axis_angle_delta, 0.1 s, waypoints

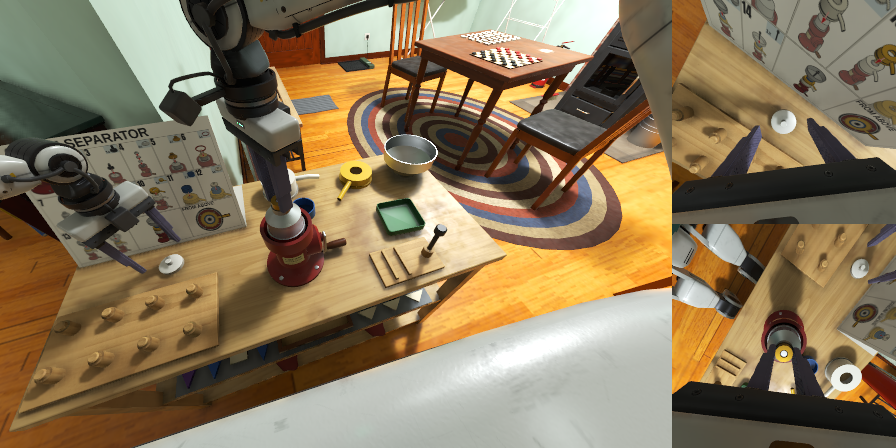R 456 4 222, 0 1 -100, 87 49 0, 30. L 529 321 56, 0 0 -100, 75 -66 0, 85. Base. Head -15 52. Camera 143 -20 520, 60 -16 -78, -26 -96 0

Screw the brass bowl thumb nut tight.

right position: 0.1 0.0 0.0; rotation: 0.00 0.00 -1.00 41.6; gripper: 2.3
left position: 0.0 0.0 0.0; rotation: 0.38 -0.21 -0.90 0.3
base: 0.0 0.0 0.0
head: -0.3 0.0
